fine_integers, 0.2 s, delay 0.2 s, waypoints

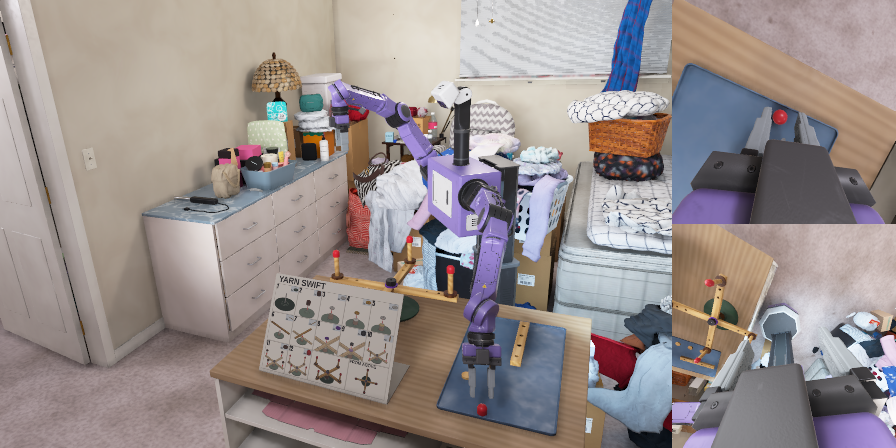R 497 -133 1338, 0 0 -100, 0 -100 0, 94. L 365 860 868, 16 41 -90, 93 -37 0, 35. Base. Camera 904 1907 1770, -16 -92 -34, -98 20 -6
49726,-13285,133777,-31411,17,-2,9400,36451,85986,86830,-23432,-15971,-5367,3497,0,0,0

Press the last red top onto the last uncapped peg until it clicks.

49728,-13252,133787,-31414,16,-3,9400,35961,86085,85830,-23442,-15966,-5357,3497,1,0,-6
